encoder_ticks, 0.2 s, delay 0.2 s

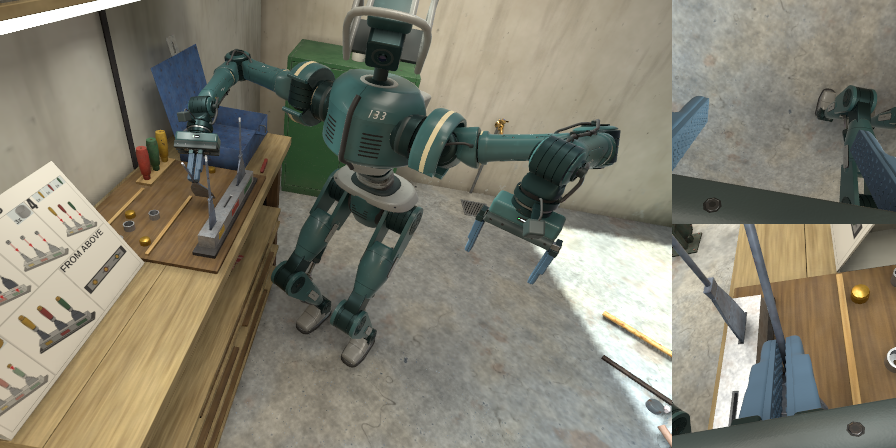R joints 98 98 -108 129 -84 31 -14, 416 -293 911, 60 52 -61, 63 -78 -4, 6. L joints 26 113 -11 108 115 -98 12, 310 471 1044, 0 0 -100, 0 -100 0, 110. Torso joints 312. Base. Camera 937 474 1481, -68 -40 -61, -59 80 13
3167,3163,815,3515,1097,2406,1886,6,2341,3330,1921,3275,3352,929,2189,110,312,0,0,2048

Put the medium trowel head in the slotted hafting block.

3219,3164,810,3449,1472,2511,1461,0,2341,3330,1921,3276,3352,929,2189,110,312,0,0,2048
